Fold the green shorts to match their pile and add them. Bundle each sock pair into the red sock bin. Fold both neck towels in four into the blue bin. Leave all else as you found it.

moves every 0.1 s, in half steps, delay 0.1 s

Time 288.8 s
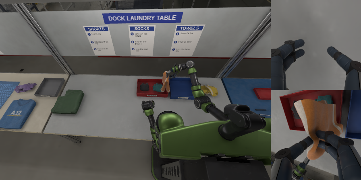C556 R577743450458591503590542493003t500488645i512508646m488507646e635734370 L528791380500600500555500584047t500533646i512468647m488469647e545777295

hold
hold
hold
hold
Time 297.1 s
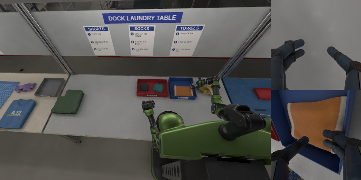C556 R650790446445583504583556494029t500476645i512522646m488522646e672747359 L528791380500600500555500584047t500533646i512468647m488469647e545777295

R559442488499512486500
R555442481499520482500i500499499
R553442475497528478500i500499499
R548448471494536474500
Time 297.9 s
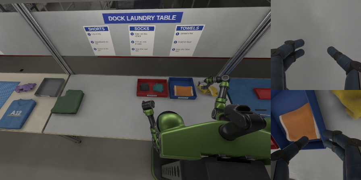C556 R669774439468594513587534464029t500476645i512522646m488522646e673756348 L528791380500600500555500584047t500533646i512468647m488469647e545777295

R542472459491544479500
R539476455489544481500
R537478454489544483500
R535484452487544485500
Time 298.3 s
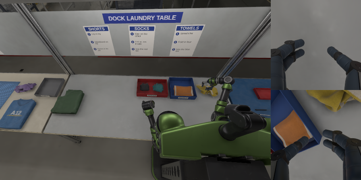C556 R675770433481597514580524444029t500476645i512522646m488522646e672759344 L528791380500600500555500584047t500533646i512468647m488469647e545777295

R531488452487544487500
R522492463491534491500
R513494477496520494500
hold
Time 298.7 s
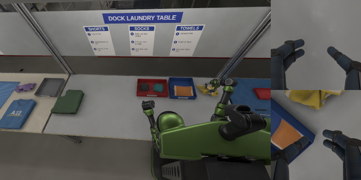C556 R680768426491599511565515426029t500476645i512522646m488522646e671763339 L528791380500600500555500584047t500533646i512468647m488469647e545777295

hold
hold
hold
B500495498
B501485494
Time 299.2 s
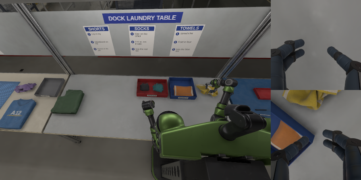C556 R680768426491599511565514425029t500476645i512522646m488522646e671763339 L528791380500600500555500584047t500533646i512468647m488469647e545777295

B501471488
R510502497 B502459483
B502448478
B502441475
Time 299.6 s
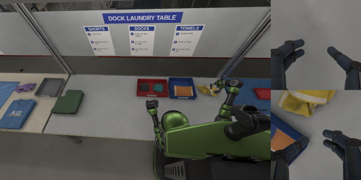C556 R699768422492599511562514423029t500476645i512522646m488522646e690763335 L545791382500600500558500581047t500533646i512468647m488469647e562777297

B501437474
B502436473
B502437473
B502442475
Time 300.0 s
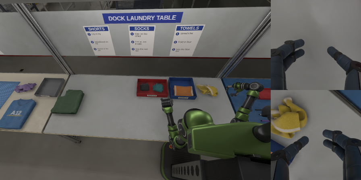C556 R732768413492599512557514419029t500476645i512522646m488522646e713763328 L576791384500600500564500577047t500533646i512468647m488469647e583777298

B501449479
B501458482
B501469487
B501483493
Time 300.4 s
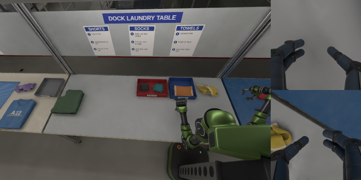C556 R766769402493599512551514415029t500476645i512522646m488522646e741763318 L608790384499600500569501573047t500533646i512468647m488469647e610777297

hold
hold
hold
hold
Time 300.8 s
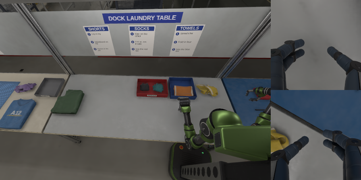C556 R768768401494599512550514415029t500476645i512522646m488522646e743763318 L610791384500600500569500572047t500533646i512468647m488469647e611777297

hold
hold
hold
hold
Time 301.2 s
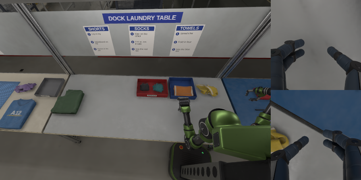C556 R768768401493599512550514415029t500476645i512522646m488522646e743763318 L610790384500600500569500572047t500533646i512468647m488469647e611777297

hold
R498502499 L498504499
R500514498e500516502 L500514498e500516502
R500532498e500532502 L500530498e500534502
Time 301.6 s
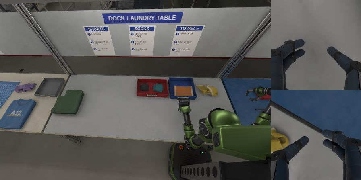C556 R768769401494599512550514415029t500476645i512522646m488522646e743763318 L610791384500600500569500572047t500533646i512468647m488469647e611777297

R500544498e500546502 L500544498e499548504
R500542498e500544502 L500542498e499546504
R500528498e500530502 L500530498e499532502
L500514498
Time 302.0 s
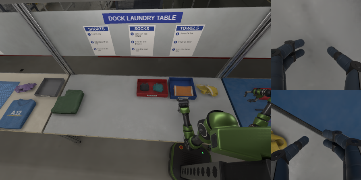C556 R768775401493599512550514415029t500476645i512522646m488522646e743770318 L610797384500600500569500572047t500533646i512468647m488469647e611784297

hold
hold
R487504505504488493500t500499500i500501500m500501500 L515482511500498500500t500498500i500502500m500502500
R474510513510476483500 L533466525500496500500t500495500i500505500m500505500
